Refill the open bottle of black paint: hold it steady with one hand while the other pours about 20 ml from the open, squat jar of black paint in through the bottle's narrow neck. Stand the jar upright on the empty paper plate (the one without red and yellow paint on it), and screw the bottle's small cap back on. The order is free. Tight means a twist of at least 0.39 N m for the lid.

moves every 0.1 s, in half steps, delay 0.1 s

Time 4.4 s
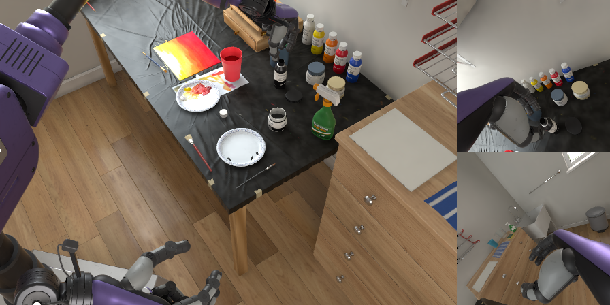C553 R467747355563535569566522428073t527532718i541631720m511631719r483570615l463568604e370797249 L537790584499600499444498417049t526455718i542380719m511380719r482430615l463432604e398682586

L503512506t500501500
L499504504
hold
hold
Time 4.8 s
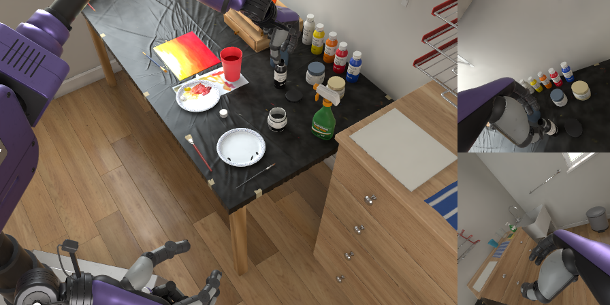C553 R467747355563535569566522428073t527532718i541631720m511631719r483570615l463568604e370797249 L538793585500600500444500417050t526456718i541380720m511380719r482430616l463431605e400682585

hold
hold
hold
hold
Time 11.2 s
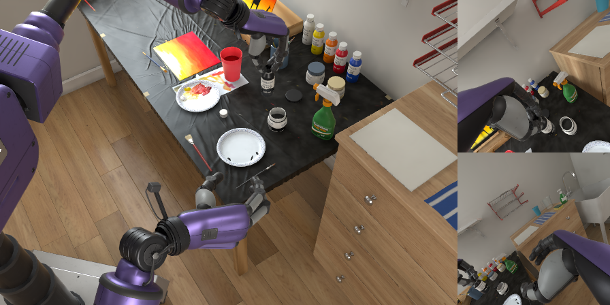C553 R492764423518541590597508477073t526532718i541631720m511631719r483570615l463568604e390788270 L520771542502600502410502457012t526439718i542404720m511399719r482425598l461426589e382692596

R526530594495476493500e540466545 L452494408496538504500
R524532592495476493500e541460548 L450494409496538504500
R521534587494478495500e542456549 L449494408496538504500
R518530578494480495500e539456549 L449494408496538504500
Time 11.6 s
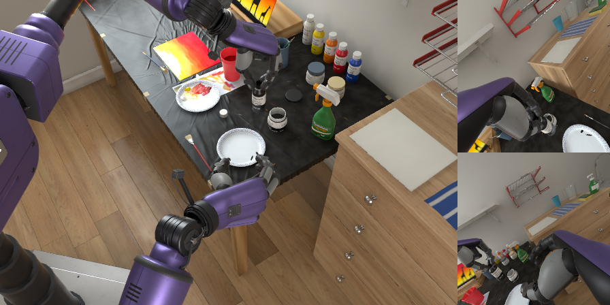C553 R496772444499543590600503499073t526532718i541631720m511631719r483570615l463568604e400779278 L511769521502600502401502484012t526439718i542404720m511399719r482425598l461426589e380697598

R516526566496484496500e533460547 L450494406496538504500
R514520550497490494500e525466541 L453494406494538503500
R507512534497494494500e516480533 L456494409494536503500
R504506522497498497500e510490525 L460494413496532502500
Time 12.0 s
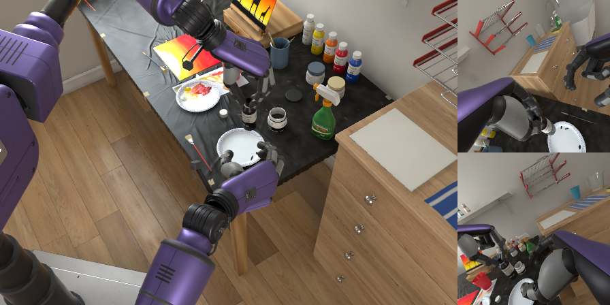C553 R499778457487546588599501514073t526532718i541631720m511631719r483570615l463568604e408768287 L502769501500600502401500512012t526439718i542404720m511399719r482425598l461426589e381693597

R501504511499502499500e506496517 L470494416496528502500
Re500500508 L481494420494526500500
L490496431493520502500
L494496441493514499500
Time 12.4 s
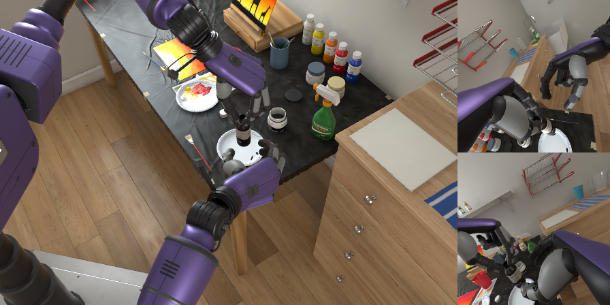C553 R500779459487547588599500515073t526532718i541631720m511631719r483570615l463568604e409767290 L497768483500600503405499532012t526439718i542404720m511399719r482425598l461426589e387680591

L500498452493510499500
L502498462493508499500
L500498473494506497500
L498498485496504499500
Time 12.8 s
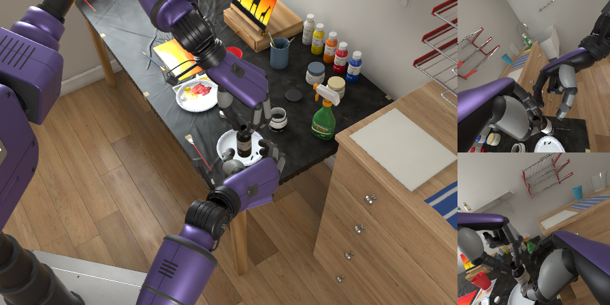C553 R500779459488547588599500514073t526532718i541631720m511631719r483570615l463568604e409767290 L498768473499600502408498539012t526439718i542404720m511399719r482425598l461426589e392670585

L497498492
Lt503482494m499507497
Lt503487496i498508497m500505498
L497498503
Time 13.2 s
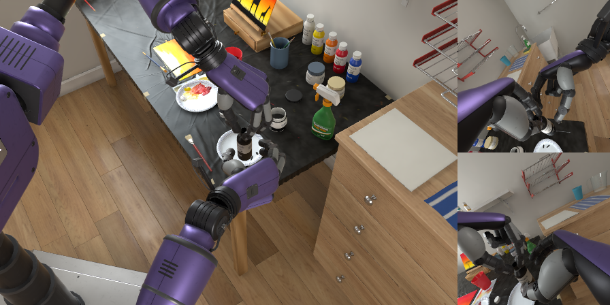C553 R500779459487547588599500514073t526532718i541631720m511631719r483570615l463568604e409767290 L498768472499600501408499540012t526439718i542404720m511399719r482425598l461426589e394670584

L497498503499500499500
hold
hold
R493500502
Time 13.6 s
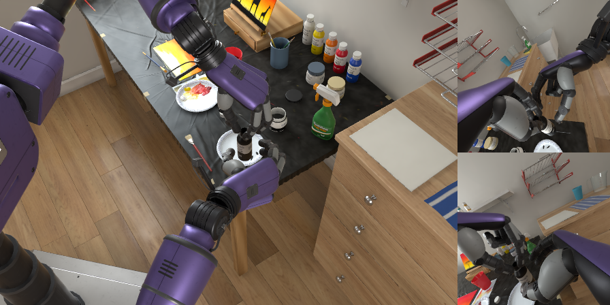C553 R500779459487547588599500514073t526532718i541631720m511631719r483570615l463568604e409767290 L498768472500600500408500540012t526440718i542404720m511399719r482425598l461426589e393671585

hold
hold
hold
R495502506
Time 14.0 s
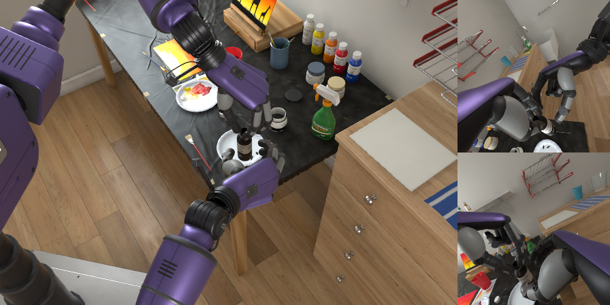C553 R500779459488547588599500514073t526532718i541631720m511631719r483570615l463568604e409768290 L498768472500600500408500540012t526440718i542404720m511399719r482425598l461426589e393671585

R495504512t500504500i500496500m500496500
R491510522i500498500m500498500
R490512529t500511498i500495499m500495499r500501496l500501497
R490516534t500503500i500498500m500499500r500501500l500500501e511486526
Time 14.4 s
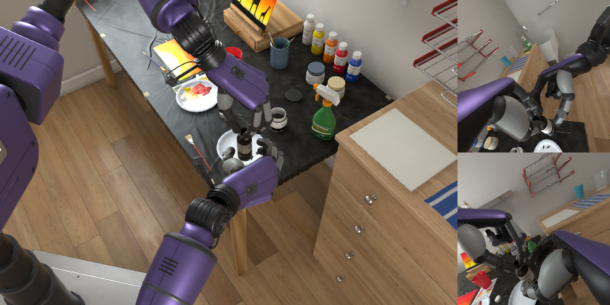C553 R499781462487547587599500515067t527536718i541629719m511629719r483570615l463568604e409768292 L498768472500600500408500540012t526440718i542404720m511399719r482425598l461426589e393671585

R492516533t500507499i500495499m500496499r500501497l500500498e518470519
R493512526499500499500t500501501i500496501m500496501r500500502l501499502e516472518
R492508520t500502500e512476516
R494504513t500502501i500496501m500496501e512476511
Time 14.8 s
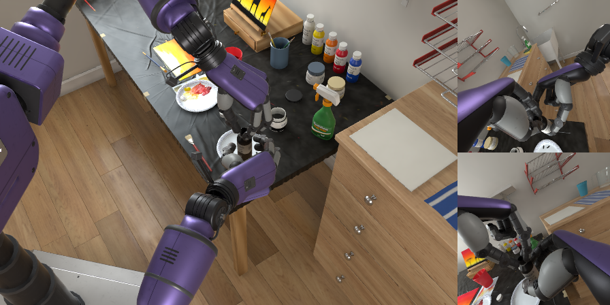C553 R498784469486547587599500515055t527542717i541623720m511624719r483571614l463568603e411765296 L498768472500600500408500540012t526440718i542404720m511399719r482425598l461426589e393671585

R495502506t500503500i500494500m500495500e510478507
R496500502t499504500i500493499m501494499e507484504
Rt499504500i500493500m501494500e507486504
Rt500504500i500494500m500495500
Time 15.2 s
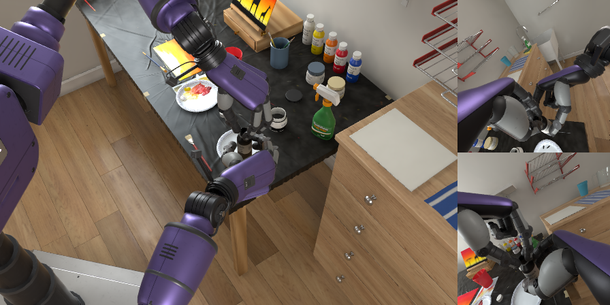C553 R498785470487547587599500515045t526546718i541616719m511617719r483571615l463568604e412763296 L498768472500600500408500540012t526440718i542403720m511399719r482425598l461426589e393671585

Rt501500500i500499500m500499500
Rt501509498i500496498m499497498r500500498l500501498
Rt501519495i499492497m499493496r500500495l501500495
Rt501525494i499488497m499489496r500500495l501501495
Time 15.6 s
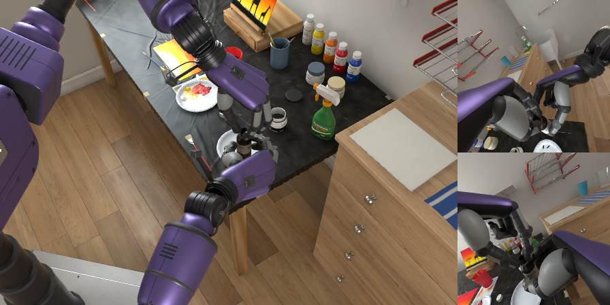C553 R498785470487547587599500515041t527547717i541614719m511615719r483571614l463569603e412762296 L498768472500600500408500540012t526440718i542403720m511398719r482425598l461426589e393671585

Rt502523494r500500495l501501496
Rt502523494i498488497m500489497r500501495l501501496
Rr500501495l501501496
Rr499501495l501501496 Lt502490498i498506498m499504499
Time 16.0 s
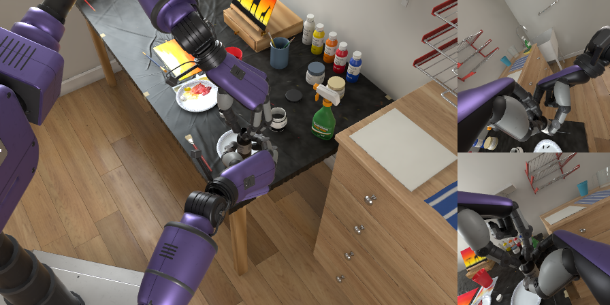C553 R498785470487547587599500515039t526549717i541613719m511615719r483571607l463570597e412762296 L498768472500600500408500540012t526440718i542403720m511399719r482425598l461426589e393671585

Rr499501495l500501496 Lt501497499i499502499m500501499
Lt500501500i500499500m500499500l500500501
Rr500501496l500501496 Lt500502500i500498500m500498500l500500501
Lt500503500i500497500m500497500l501500500
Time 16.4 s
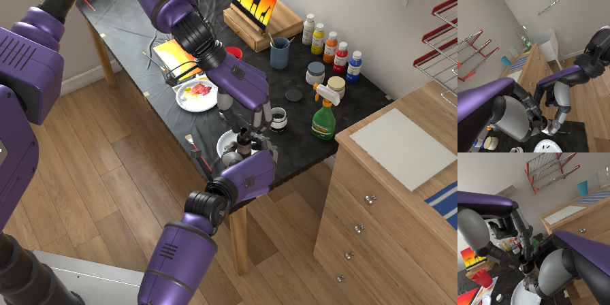C553 R498785470487547587599500515039t526549717i541614719m511615719r483571602l462571592e412762296 L498768472500600500408500540015t526441718i542402720m511397719r482425598l461426590e393671585

Rr500502497l500502498 Lt500504500i500496500m500496500l501500500
Lt500508500i499493498m500490500r501504505l502503504
Rr499503499 Lt500505500i499487499m500493500r501504511l501502505
Li500490500r500504511l501503509
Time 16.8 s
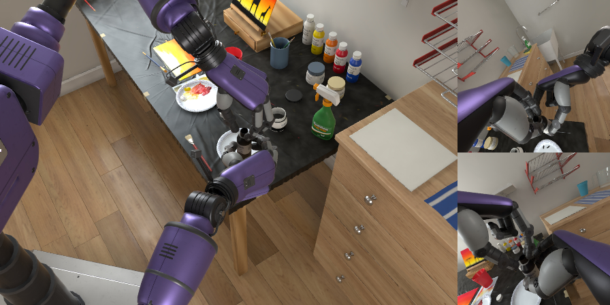C553 R498785470487547587599500515039t526549717i541614719m511615719r483573598l462573589e412762296 L498768472500600500408500540029t526448718i541396719m511389719r483428601l462428592e393671585

Lr500501504l501501504
Lt500503500i500496500m500497500r500500504l500501503
L496492502t500506500i500494500m500494500r500500504l500500503
L497486503
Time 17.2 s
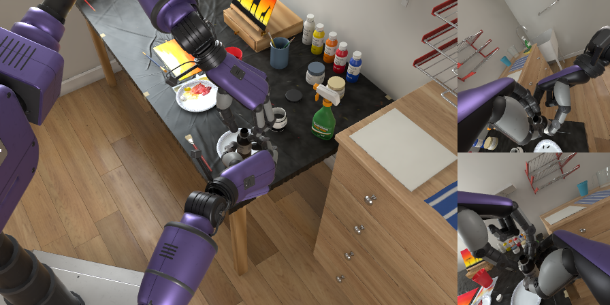C553 R498785470487547587599500515039t526549717i541614719m511615719r482575598l461573589e412762296 L498768472500600500408500540038t526450718i542385719m511386719r483430611l462430598e393671585

L499480507500498500500r500500504l501500503
L502476515497496500500t501503500i500497500m500497500l501500502
L510472528494492500500t501511500i500489500m500489500l501501502
L516472542492488500500t500519500i500482500m500481500l501501502
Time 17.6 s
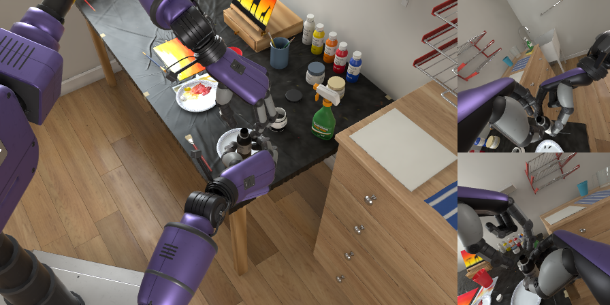C553 R498785470487547587599500515039t526549717i541614719m511615719r482575598l461573589e412762296 L499764473500600498408501538050t526456718i542380719m511380719r483430615l462430602e391671586

L523478558490484502500t500520500i500481500m500480500
L529488572487480502500i500488500e495544517
L534504585485476502500e491558522
L534522596483474501500
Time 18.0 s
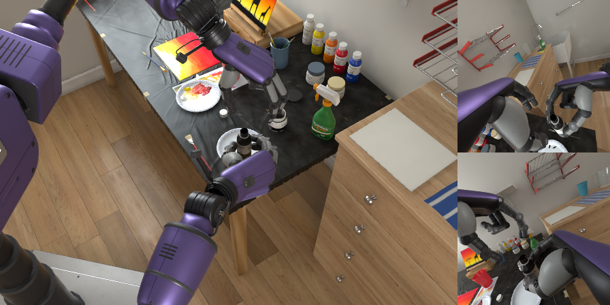C553 R498785470487547587599500515039t526549717i541614719m511615719r482575598l461573589e412762296 L505760485501599489403504526092t526477718i542359719m511358719r483430616l463431604e385683593

L533536597483472501500
L529546596483472501500
L527556595485472502500
L524562595485470502500
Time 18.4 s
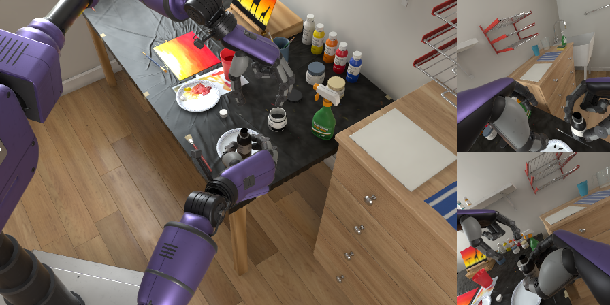C553 R498785470487547587599500515039t526549717i541614719m511615719r482575598l461573589e412762296 L513768504504596474400505505094t526478718i542358719m511358719r483430616l463431604e377711600

L524564592486470501500
L524566587486472501500e485524502
L524568575486476501500
L523568564489476501500
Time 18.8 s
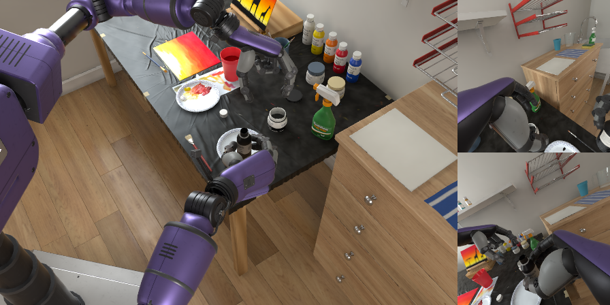C553 R498785470487547587599500515039t526549717i541614719m511615719r482575598l461573589e412762296 L520781522510592462401504484094t526478718i542358719m511358719r483430616l463431604e369738600

L522570553492478500500
L519570542493482499500
L516568528496484499500
L512562516496486499500
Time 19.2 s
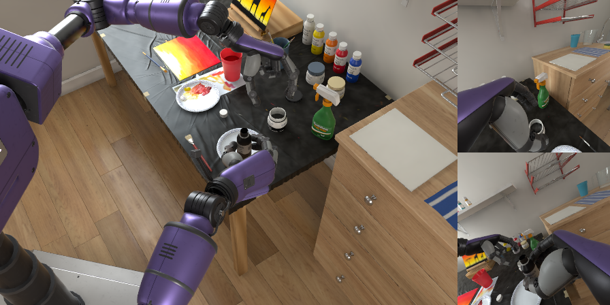C553 R498785470487547587599500515039t526549717i541614719m511615719r482575598l461573589e412762296 L526796532514588455404500471094t526478718i542358719m511358719r483430616l463431604e365745599

L508552510497490497500
L503540508499492499500
L499526504
L499516501501496499500
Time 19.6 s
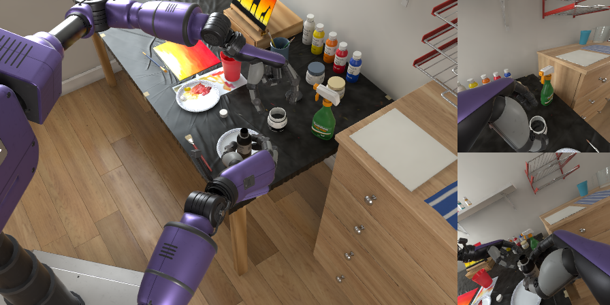C553 R498785470487547587599500515039t526549717i541614719m511615719r482575598l461573589e412762296 L528807534517587453406499465094t526478718i542358719m511358719r483430616l463431604e365747599

hold
hold
hold
hold
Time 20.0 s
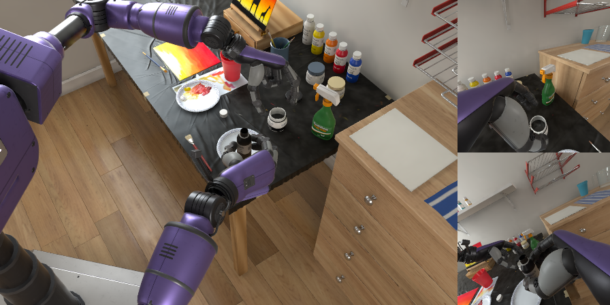C553 R498785470487547587599500515039t526549717i541614719m511615719r482575598l461573589e412762296 L529809535518587454407500464094t526478718i542358719m511358719r483430616l463431604e365747599

hold
hold
L496498496
hold
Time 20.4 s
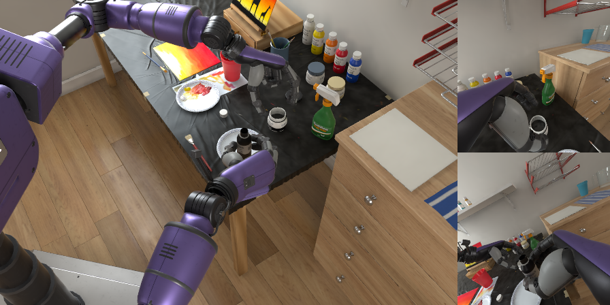C553 R498785470487547587599500515039t526549717i541614719m511615719r482575598l461573589e412762296 L529809535518587454407500464094t526478718i542358719m511358719r483430616l463431604e365747599

hold
hold
L494504497499500499500
L497512497
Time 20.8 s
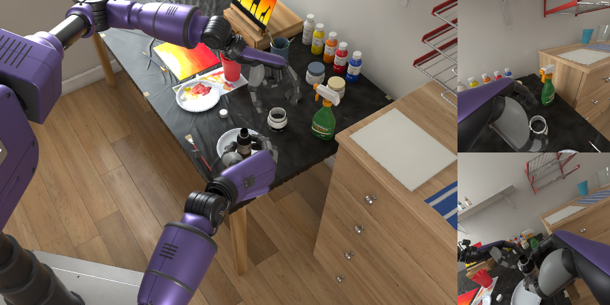C553 R498785470487547587599500515039t526549717i541614719m511615719r482575598l461573589e412762296 L529809535518587454407500464094t526478718i542358719m511358719r483430616l463431604e365746599

L497524497
L497530500
L496540502
Rt501522494m500489496r500501499 L497542503
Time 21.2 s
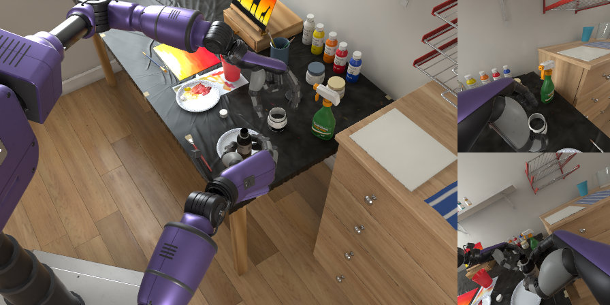C553 R498785470487547587599500515039t526549717i541614719m511615719r482575598l461573589e412762296 L530815534517587453407499464094t526478718i542358719m511358719r483430616l463431604e366747598

L496540502
L493536502t500494500i500504500m500504500e518530486
L494526503t500493500i500505500m500505500e518528486
L493520505i500505500m500505500e518526486
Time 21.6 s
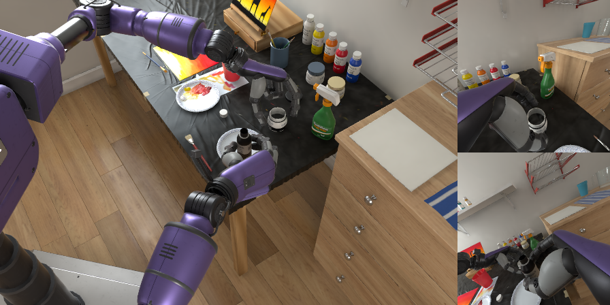C553 R498785470487547587599500515039t526549717i541613719m511615719r483575598l461573589e412762296 L530824534517587453407499464088t527475718i542361719m511360719r483430616l463431604e367749597

L494512503t500496500i500505500m500505500e516526488
L493506502t500497500i500505500m500505500e516524488
Lt500497500i500505500m500505500e518520489
L493496505t500496500i500505500m500505500
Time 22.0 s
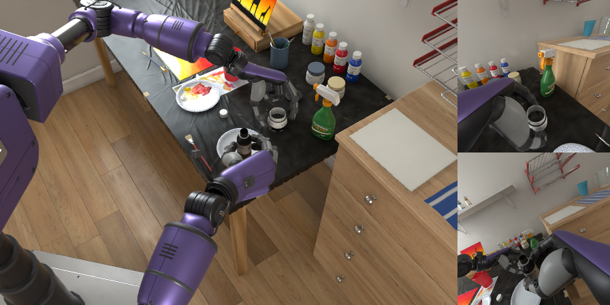C553 R498785470487547587599500515039t526549717i541613719m511615719r483575598l461573589e412762296 L531827534518586453407500464076t527470718i542367719m511367719r483430616l463431604e367751597

Lt500496500i500505500m500505500
Lt500496500i500505500m500505500
L494498503500498500500t500496500i500505500m500505500
L494498503t499500500i499500500m500505500
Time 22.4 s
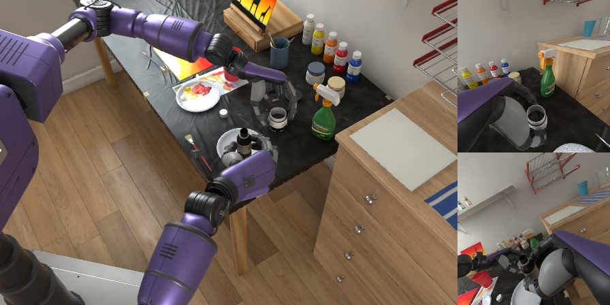C553 R498785470487547587599500515039t526549717i541613719m511615719r483575598l461573589e412762296 L530826534518587453407500464067t527466718i542373719m511373719r483430616l463431604e367750597

Lt500496499i499501499m500501499
Lt501486498i499505499m500504499r500499496l500500497
Lt501478496i499510498m500508497r500500495l501499496
Lt501478496i499511498m500510497r500500495l501499496
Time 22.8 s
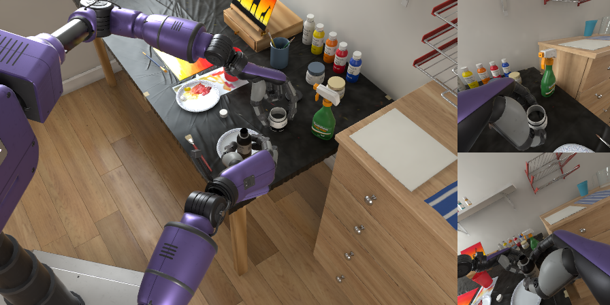C553 R498785470487547587599500515039t526549717i541613719m511615719r483575598l461573589e412762296 L531827534518587453407500463064t527464718i541374719m511374719r483429613l463431602e367751597

Lt501478496i499512498m499511497r500500495l501499496
Lr500500495l501499496
Lt502478496r500499495l501499496
Lr499499495l500499496
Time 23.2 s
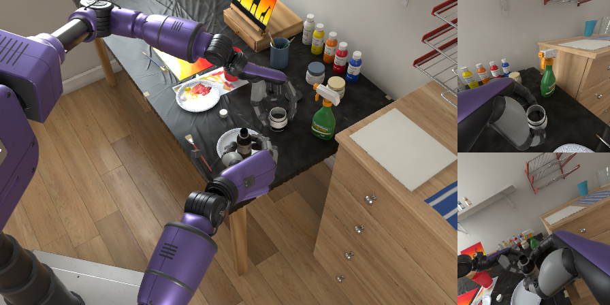C553 R498785470487547587599500515039t526549717i541613719m511615719r483575598l461573589e412762296 L531826534518587453407500463063t526463717i541375719m511374719r483430607l463430596e367751597

Lr499499495l500499496
L493498505r499499495l500499496
hold
Lr500498497l500499497
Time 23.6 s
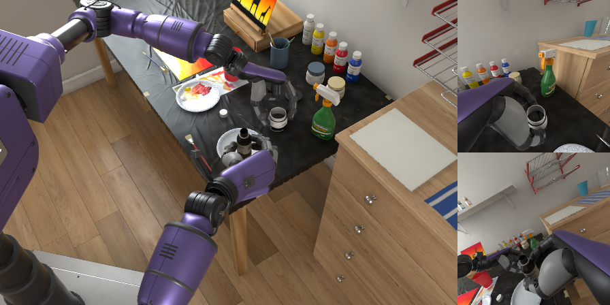C553 R498785470487547587599500515039t526549717i541613719m511615719r483575598l461573589e412762296 L530826534518587453407500463063t526463717i541375719m510375719r483429601l462428591e367751597

hold
Lr500497498l500499499
L492494503
L492488503
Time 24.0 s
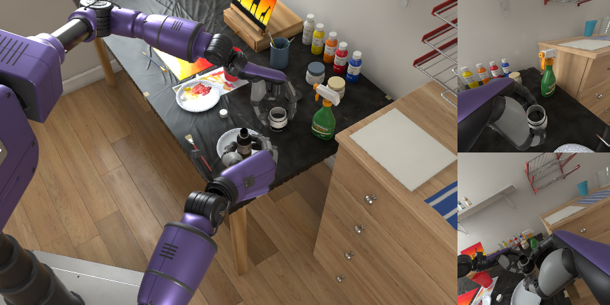C553 R498785470487547587599500515039t526549717i541613719m511615719r483575598l461573589e412762296 L530826534518587453407500463063t526463717i541375719m510374719r483426598l461427589e367751597

L492478503
L489466503
L486450501501502499500e515492498
L481436494503506500500e518482501
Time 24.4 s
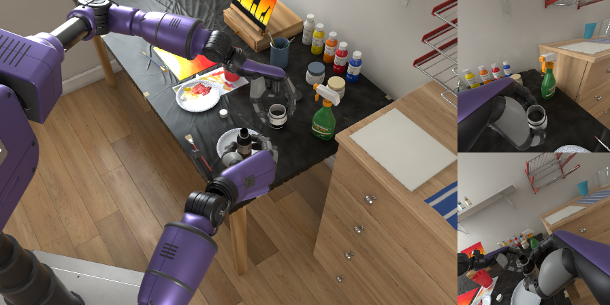C553 R498785470487547587599500515039t526549717i541613719m511615719r483575598l461573589e412762296 L530821534519587454407501463063t526463717i541375719m510375719r483426598l461427589e366749598

L479424481507510501500e526462504
L477416469510514501500e534444507
L475408456513518501500e540426509
L470404446516522501500e549412509
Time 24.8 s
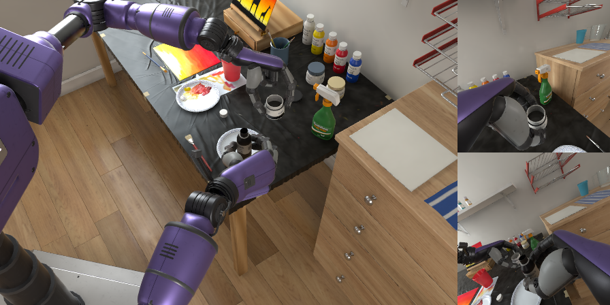C553 R498785470487547587599500515039t526549717i541613719m511615719r483575598l461573589e412762296 L526805531518589458405504468063t526463717i541375719m510375719r483426598l461427589e364746599

L470402438518526501500e554396509
L470402432520528499500e558382507
Rt503522495i499488497 L468406434521528500500
L466414437521530500500
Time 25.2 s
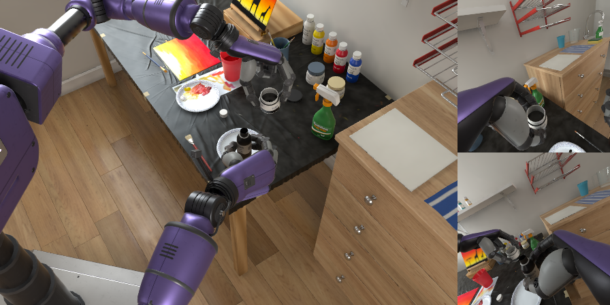C553 R498785470487547587599500515039t526549717i541613719m511615719r483575598l461573589e412762296 L520786520514594470402509485063t526463717i541375719m510375719r483426598l461427589e368738600

L466424442523530499500
L466434445523530499500
L466444448523530499500
L468452449523530499500
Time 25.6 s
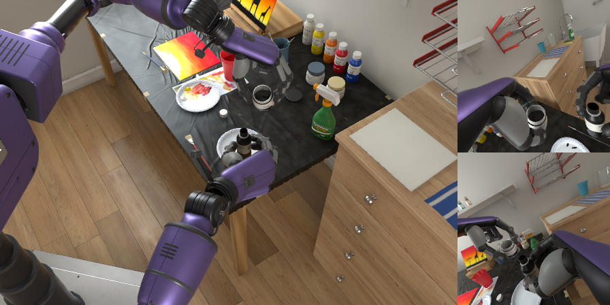C553 R498785470487547587599500515039t526549717i542613719m511614719r483575598l461573589e412762296 L514771509510598486401511507063t526463717i541375719m510375719r483426598l461427589e374722600

L468458452521530498500
L465460452521530498500
L467464453522528496500
L471466452522528496500
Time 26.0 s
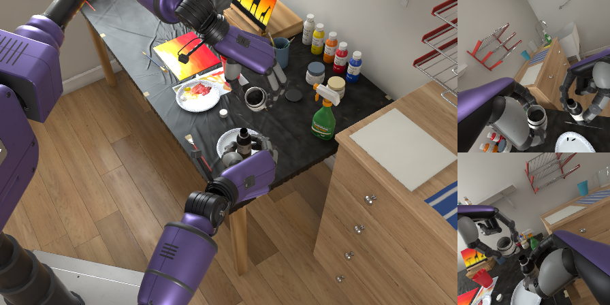C553 R498785470487547587599500515039t526549717i542613719m511614719r483575598l461573589e412762296 L508763500511599503405510530063t526463717i541375719m510375719r483426598l461427589e379702598

L475474453521526498500
L481484453520524499500
L488496457517522499500e550408451
L494502459513520498500e550428451
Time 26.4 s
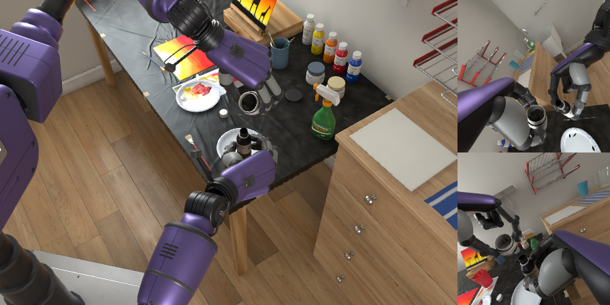C553 R498785470487547587599500515039t526549717i542613719m511614719r483575598l461573589e412762296 L505759491515597518412504548063t526463717i541375719m510375719r483426598l461427589e385680592

L498508466510518498500
L500510473508514497500
L500508479503510497500
L501506487500506497500
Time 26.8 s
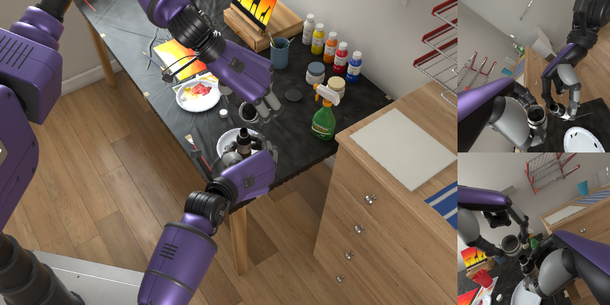C553 R498785470487547587599500515039t526549717i542613719m511614719r483575598l461573589e412762296 L505761484518595526419499558063t526463718i541375719m510375719r483426598l461427589e391668585

L498502496
hold
hold
hold
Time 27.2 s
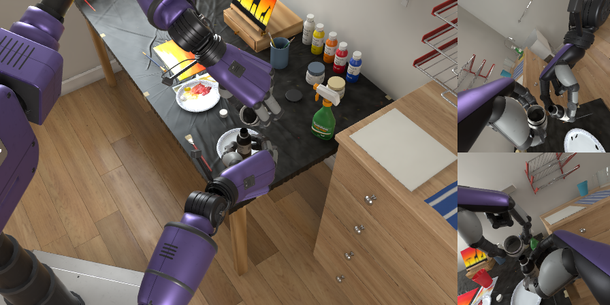C553 R498785470487547587599500515039t526549717i542613719m511614719r483575598l461573589e412762296 L506762483519595526420500559063t526463718i541375719m510375719r483426598l461427589e393667584

hold
hold
hold
hold
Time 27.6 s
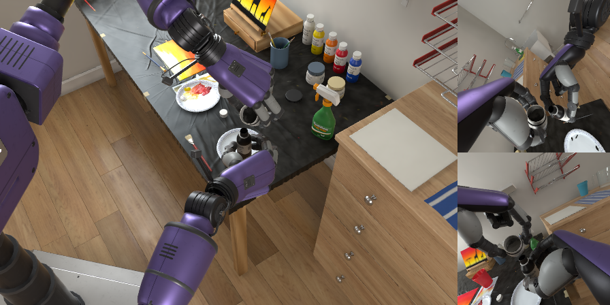C553 R498785470487547587599500515039t526549717i542613719m511614719r483575598l461573589e412762296 L506762483519595525420501559063t526463718i541375719m510375719r483426598l461427589e392668584

hold
hold
hold
hold
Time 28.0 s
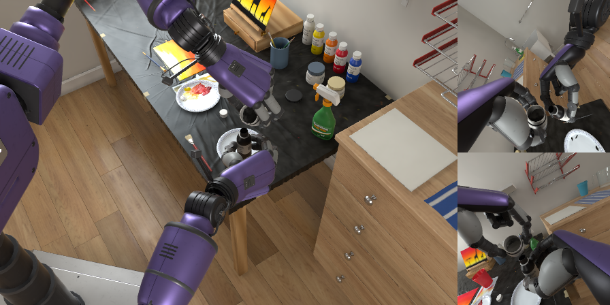C553 R498785470487547587599500515039t526549717i542613719m511614719r483575598l461573589e412762296 L506762483519595525420501559063t526463718i541375719m510375719r483426598l461427589e392668584

hold
hold
hold
hold
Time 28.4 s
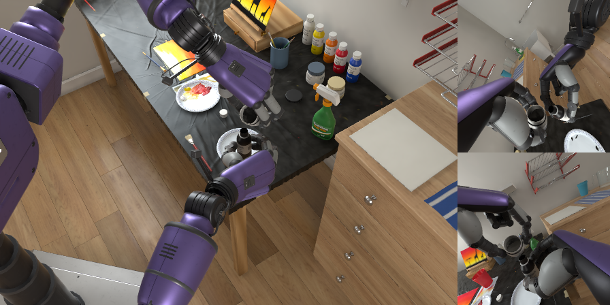C553 R498785470487547587599500515039t526549717i542613719m511614719r483575598l461573589e412762296 L506762483519595525420501559063t526463718i541375719m510375719r483426598l461427589e392668584

hold
hold
hold
hold
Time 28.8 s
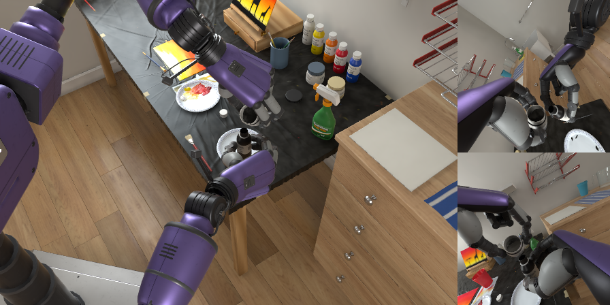C553 R498785470487547587599500515039t526549717i542613719m511614719r483575598l461573589e412762296 L506762483519595525420501559063t526463718i541375719m510375719r483426598l461427589e392668584

hold
hold
hold
hold
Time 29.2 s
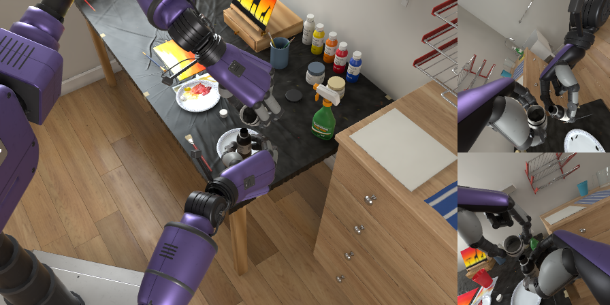C553 R498785470487547587599500515039t526549717i542613719m511614719r483575598l461573589e412762296 L506762483519595525420501559063t526463718i541375719m510375719r483426598l461427589e392668584

hold
hold
hold
hold
